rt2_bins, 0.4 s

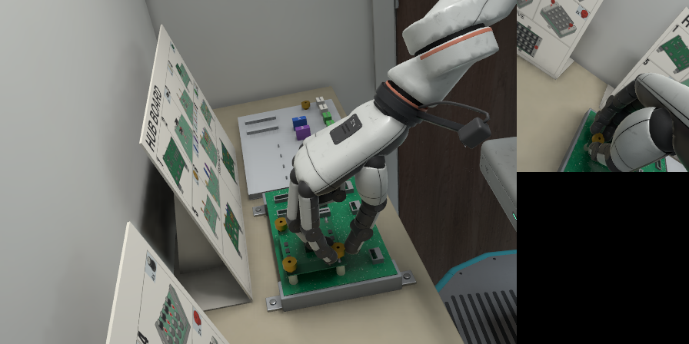R 510 296 71, 6 3 -100, 99 12 7, 11, tips 22 50 176, 34 82 178, 9 82 178, -14 59 85, -31 57 77. Camera 529 809 561, 11 -82 -57, -99 -2 -17

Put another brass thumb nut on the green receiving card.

0 129 127 126 129 136 128 255 128 128 128 128 128 128 128 128 128 128 128 128 128 128 128
